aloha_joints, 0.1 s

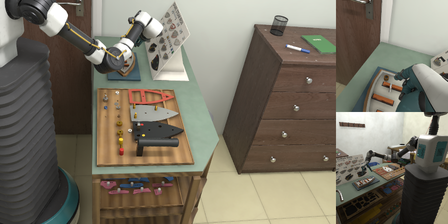R joints 25 39 83 75 -84 -14, 501 -347 126, -19 43 -88, 92 40 0, 71, tips 15 -12 123, 15 106 124, 7 43 74, -10 40 66, -21 39 59. Torso joints 405. Base. Camera -1000 -847 979, 78 13 -61, 26 -96 13
[0.432, 0.679, 1.445, 1.316, -1.460, -0.253, 0.74, 0.015, -0.012, 0.123, 0.015, 0.106, 0.124, 0.007, 0.043, 0.074, -0.010, 0.040, 0.066, -0.021, 0.039, 0.059, 0.405, 0.000, 0.000, 0.000]

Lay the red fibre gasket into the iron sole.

[0.440, 0.687, 1.431, 1.332, -1.488, -0.300, 0.58, 0.015, 0.003, 0.124, 0.015, 0.095, 0.126, 0.007, 0.043, 0.074, -0.010, 0.040, 0.066, -0.021, 0.039, 0.059, 0.405, 0.000, 0.000, 0.000]
